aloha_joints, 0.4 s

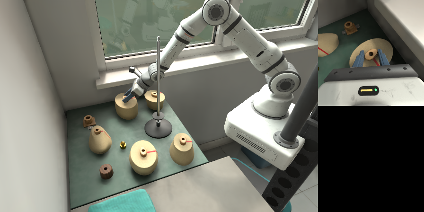R joints -35 46 101 151 15 -159, 617 431 92, 50 52 -69, 72 -70 0, 40. Torso joints 497. Base. Camera -158 886 721, 59 -53 -61, -66 -75 0
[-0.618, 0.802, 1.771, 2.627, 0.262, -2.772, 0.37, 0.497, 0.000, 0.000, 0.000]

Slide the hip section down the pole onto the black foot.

[-0.625, 0.779, 1.791, 2.618, 0.260, -2.764, 0.28, 0.498, 0.000, 0.000, 0.000]
